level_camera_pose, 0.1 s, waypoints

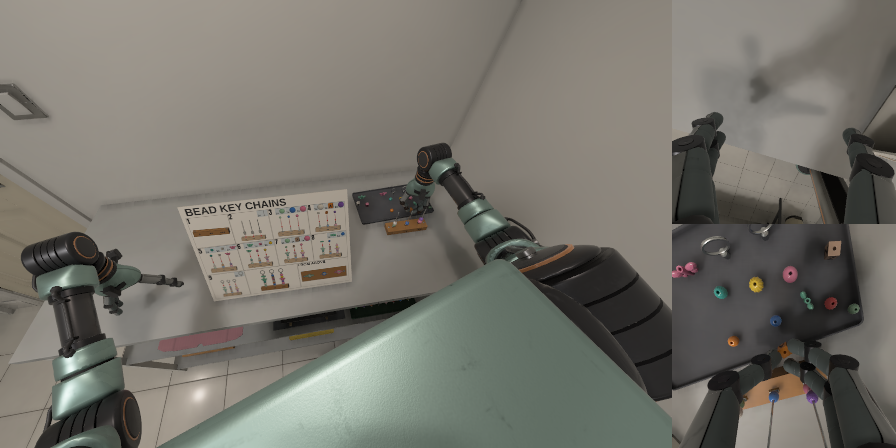R 280 643 530, 0 100 0, 99 0 -11, 3, tips 0 -11 146, 12 12 148, -12 6 146. L -512 610 198, 0 100 0, 90 0 44, 126, tips 0 75 145, 12 -74 147, -12 -74 147. Base. Camera 1486, 0 81 58, 100 0 0
R570661382500600500599500489003t500500500i500500500m500500500 L372652300500600500590500544126t500500500i500500500m500500500 B500500500

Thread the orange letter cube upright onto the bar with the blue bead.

R569648378500600500593500538001t500504499i500494498m500500501 B500499500
